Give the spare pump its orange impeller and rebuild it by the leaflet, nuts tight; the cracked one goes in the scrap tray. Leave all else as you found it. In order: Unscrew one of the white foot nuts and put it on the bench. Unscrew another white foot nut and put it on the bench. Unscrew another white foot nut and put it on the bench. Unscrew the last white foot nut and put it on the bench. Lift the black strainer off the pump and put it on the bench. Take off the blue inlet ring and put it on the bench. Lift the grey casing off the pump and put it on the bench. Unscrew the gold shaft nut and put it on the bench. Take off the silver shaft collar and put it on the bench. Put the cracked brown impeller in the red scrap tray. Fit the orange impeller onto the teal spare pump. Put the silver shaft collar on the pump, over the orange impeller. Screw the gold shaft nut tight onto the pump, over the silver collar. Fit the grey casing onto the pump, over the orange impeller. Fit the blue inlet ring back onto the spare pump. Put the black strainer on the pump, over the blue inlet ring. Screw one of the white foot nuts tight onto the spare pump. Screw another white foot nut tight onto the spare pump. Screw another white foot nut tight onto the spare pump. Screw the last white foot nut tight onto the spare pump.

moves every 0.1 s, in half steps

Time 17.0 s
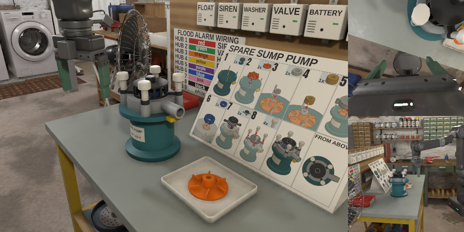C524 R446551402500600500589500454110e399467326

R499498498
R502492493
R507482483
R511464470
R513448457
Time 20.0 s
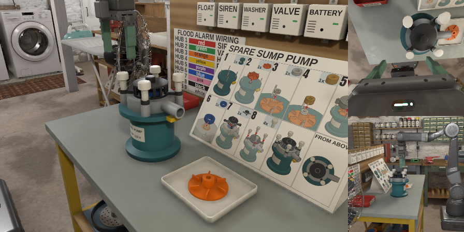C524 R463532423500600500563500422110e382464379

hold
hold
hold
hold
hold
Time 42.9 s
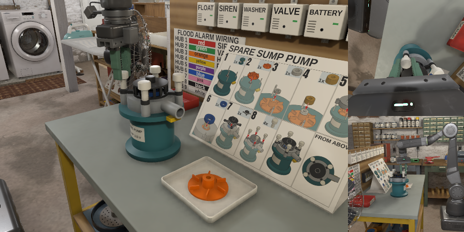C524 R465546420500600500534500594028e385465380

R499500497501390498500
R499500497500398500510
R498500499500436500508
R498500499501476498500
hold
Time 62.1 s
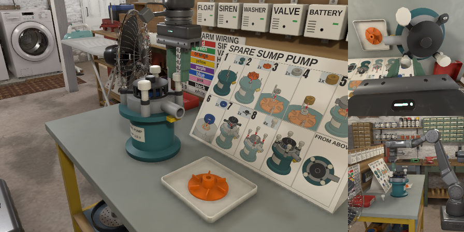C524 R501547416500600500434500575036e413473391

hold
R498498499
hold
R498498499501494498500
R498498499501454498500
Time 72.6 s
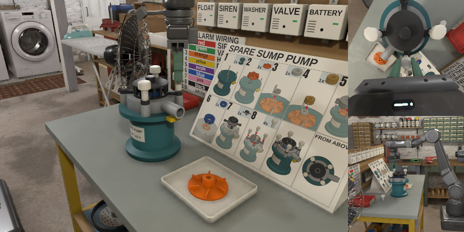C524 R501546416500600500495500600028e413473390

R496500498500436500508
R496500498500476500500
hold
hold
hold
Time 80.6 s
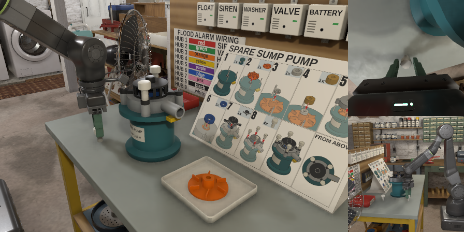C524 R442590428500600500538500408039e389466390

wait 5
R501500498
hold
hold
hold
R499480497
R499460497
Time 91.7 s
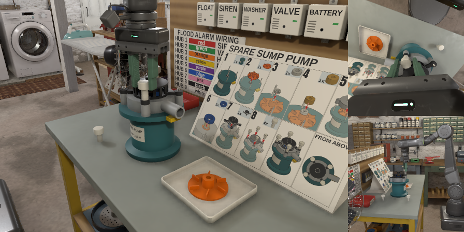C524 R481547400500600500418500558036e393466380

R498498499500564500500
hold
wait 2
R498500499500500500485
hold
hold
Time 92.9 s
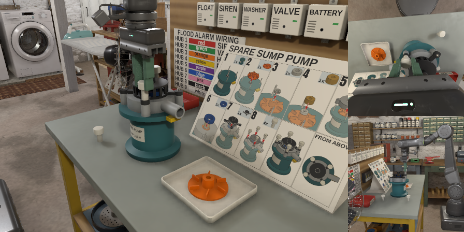C524 R481547400500600501432499574028e393466380

R500498500498400499490
R500498500498390499500
R497498501501390498500
R497498501501390498500
R497498501501390498500
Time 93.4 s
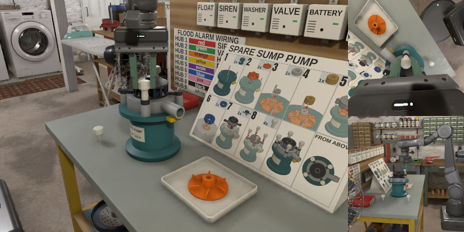C524 R481547400500600500401500484028e393466380

R497498501501390498500
R497498501501388498500
R497498501501388498500
R497498501501390498500
R496498500501390498500
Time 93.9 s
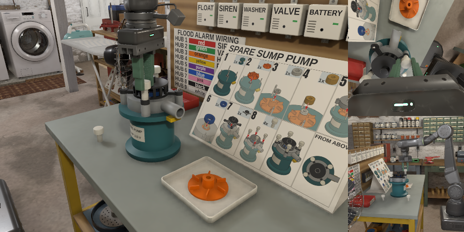C524 R481547400500600500463500407028e394466380

R496498500503390499500
R496498500502390501500
R496500498502390501500
R496500498502388501500
R496500498500388500500
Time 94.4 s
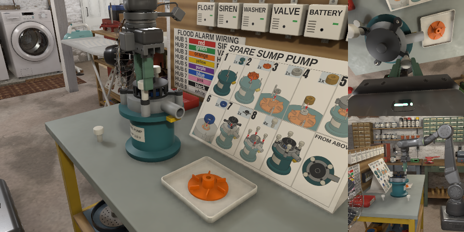C524 R481547400500600500561500421028e393466380

R496500498500390500500
R496500498500390500500
R496500498500390500500
R496500498500390500500
R497500496500390500500
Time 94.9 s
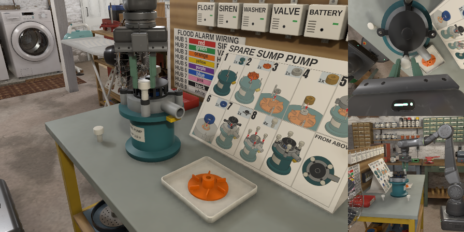C524 R481547400500600500599500512028e393466380

R499500497500390500500
R499500497500390500500
R499500497500390500500
R499500497500390500500
R499500497500390500500
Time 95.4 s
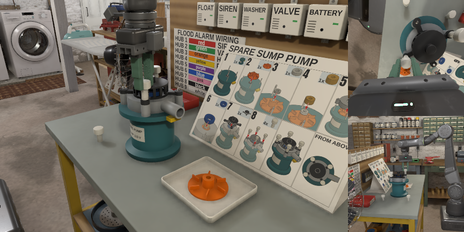C524 R481547400500600501541499591028e393466380

R499500497500388500500
R498500499500414500510
R500500500500458500508
hold
hold
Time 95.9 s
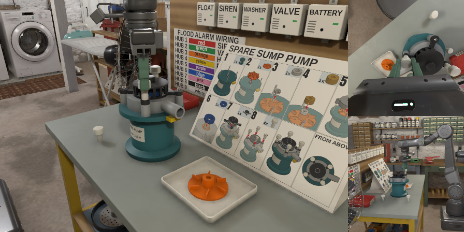C524 R481546400500600500481500598028e393466380

hold
R498500499
R498498499501526498500
R498498499500568500500
R498498499500598500500
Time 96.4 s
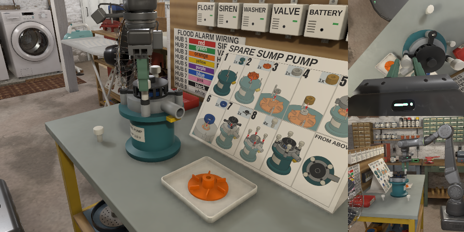C524 R481547400500600501505499600036e393466380

R498500499500610500500
R497500501500612500500
R497500501500610500500
R498498499500610500500
R498498499500610500500
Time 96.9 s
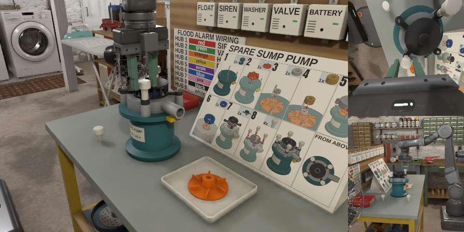C524 R481547400500600501588499547036e393466380

R498500499499610502500
R500500500499610502500
R500498500500610500500
R497498501500610500500
R496498500500610500500
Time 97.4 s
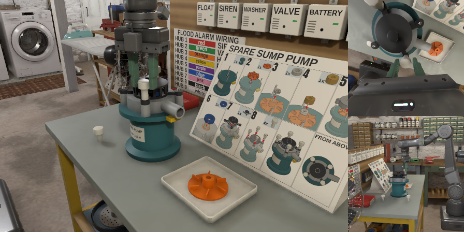C524 R481547400500600500586500448036e393466380

R498500499500612500500
R498500499500612500500
R498500499500610500500
R497498501500610500500
R499498502500610500500
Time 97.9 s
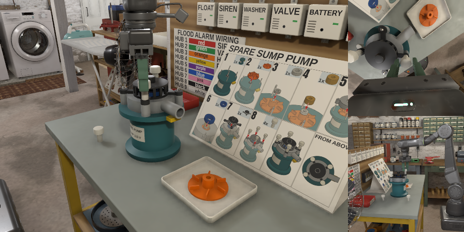C524 R481547400500600500499500400036e393466380

R500498500502610501500
R498500499502610501500
R498500499500610500500
R498498499500610500500
R498498499500610500500
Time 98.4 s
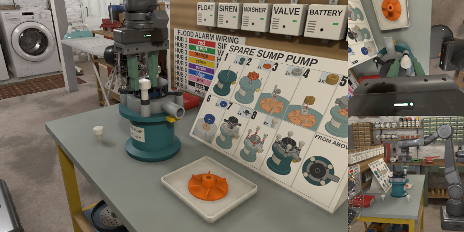C524 R481547400500600501414500449036e393466380

R498498499500610500500
R497500501500610500500
R497500501500610500500
R498500499500610500500
R498498499500610500500
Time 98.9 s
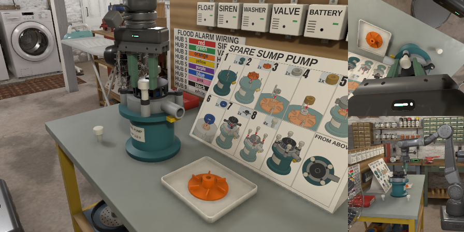C524 R481547400500600501412500548036e393466380

R498498499500586500500
R500498500500542500500
R500500500
hold
R497500501500500500500
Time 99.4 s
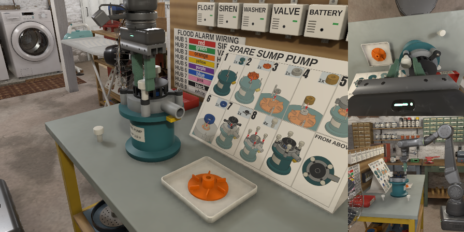C524 R481547400500600501438499578036e393466380

hold
R498498499
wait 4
R497498501500500500485
hold
R498498499
hold
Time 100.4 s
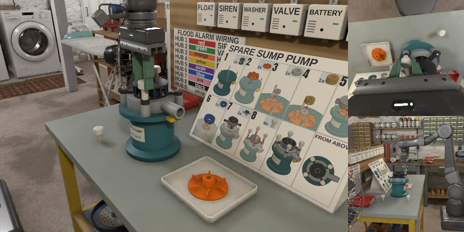C524 R481546400500600501438499578028e393466380

hold
hold
R498498499500476500500
R498498499500432500490
R498498499500400500500
R498498499501390498500
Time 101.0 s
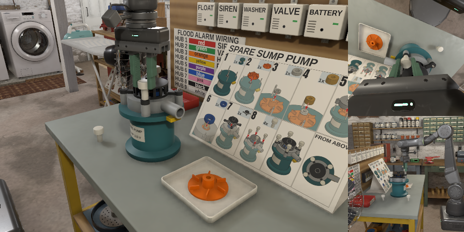C524 R481546400500600500406500535028e393466380

R498498499501390498500
R498500499501390498500
R498500499499390497500
R496500498499390497500
R496500498501388498500
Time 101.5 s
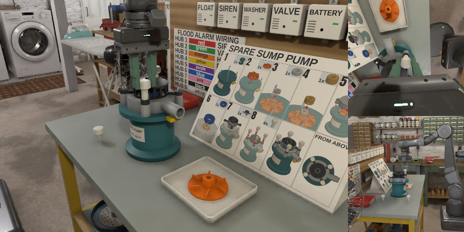C524 R481546400500600500422500438028e393466380

R496500498501388498500
R496500498501390498500
R496500498501390498500
R496500498501390498500
R496500498501390498500
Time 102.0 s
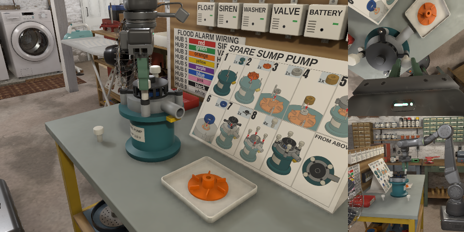C524 R481546400500600500514500401028e393466380

R496500498500390500500
R496500498500390500500
R496500498500388500500
R496500498500388500500
R496500498500390500500
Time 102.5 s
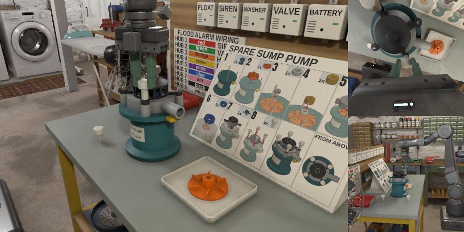C524 R481546400500600500592500461028e393466380

R496500498500390500500
R496500498500390500500
R496500498500390500500
R496500498500390500500
R496500498500388500500
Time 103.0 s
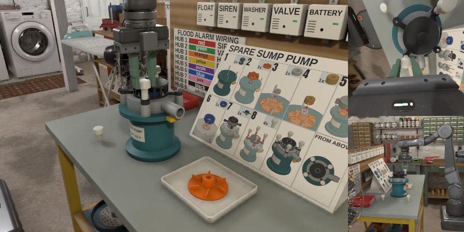C524 R481546400500600500580500559028e393466380

R496500498500388500500
R496500498500390500500
R498500499500390500500
R498500499500390500500
R498500499500414500510
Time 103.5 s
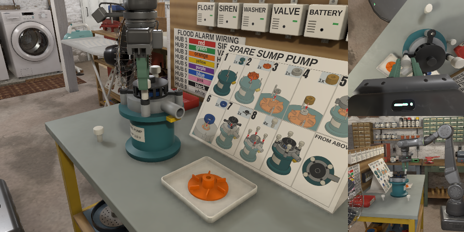C524 R481546400500600500492500600028e393466380

R498500499500458500508
hold
hold
hold
hold
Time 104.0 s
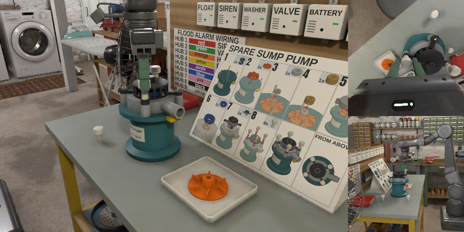C524 R481546400500600500482500598036e393466380

R498500499500524500500
R498500499500566500500
R498498499500596500500
R497498501500604500500
R497498501500606500500
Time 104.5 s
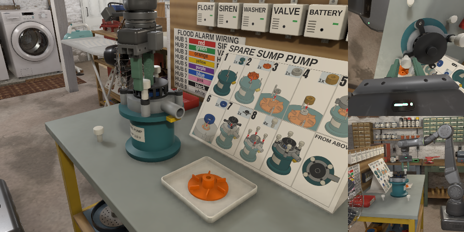C524 R481546400500600501551500586036e393466380

R498500499500606500500
R498500499500606500500
R498498499500606500500
R498498499500606500500
R498500499500606500500
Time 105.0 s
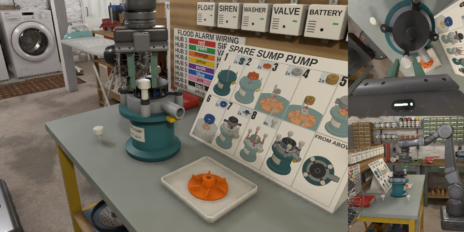C524 R481546400500600501600500504036e393466379

R499500502500582500500
R499498502500540500500
hold
hold
R498500499500500500464
hold
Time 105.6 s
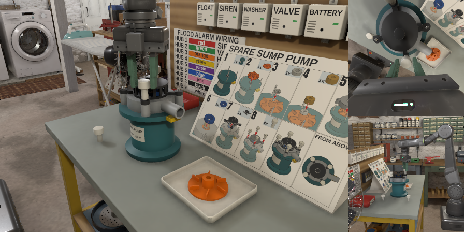C524 R481546400500600500597500476035e393466380

hold
hold
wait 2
R498498499500476500500
R498498499500434500500
R497498501500404500500
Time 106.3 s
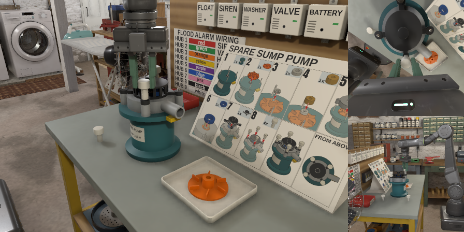C524 R481546400500600501600500499028e393466380

R497498501500394500500
R496500500500394500500
R496500500500394500500
R496500500500394500500
R496500500500394500500
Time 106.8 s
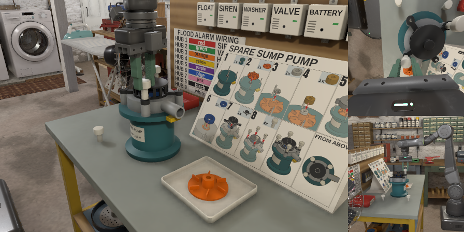C524 R481546400500600500564500577028e393466380

R496500498500394500500
R496500498500394500500
R496498498501418498500
R496494498500460500500
hold
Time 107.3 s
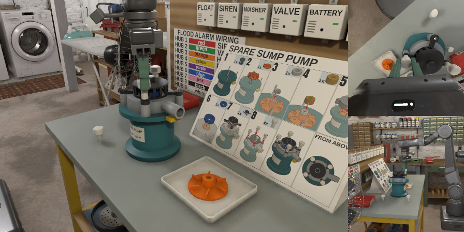C524 R481546400500600501482499598028e393466379

hold
R498496499500500500500
hold
hold
R497480501
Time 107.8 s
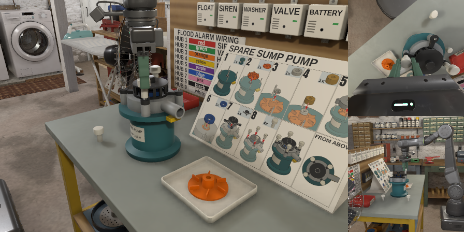C524 R481546400500600501482499598028e393466380

R495462502500504500500
R491456509500516500500
R483460521500534500500
R472474540500562500500
R461488555500586500500
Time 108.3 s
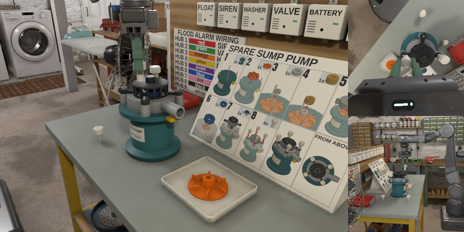C524 R478536405500600501509499600028e389465379

R455498563500600500500
R453500566500606500500
R453506566502608501500
R455514567502610501500
R456536565502608501500
